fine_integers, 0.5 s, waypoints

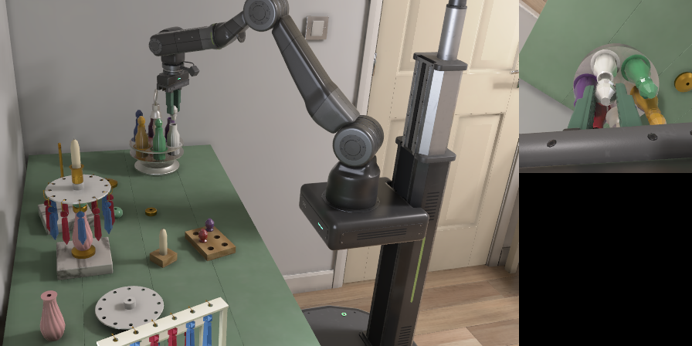R 497 -465 219, 0 0 -100, 72 69 0, 23. Base. Camera 785 1353 867, -28 -86 -43, -96 29 6
49652,-46484,21899,-12367,-28851,-46,2337,0,0,0

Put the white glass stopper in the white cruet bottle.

49682,-46530,20794,-12367,-28851,-49,1,-6,-1,0
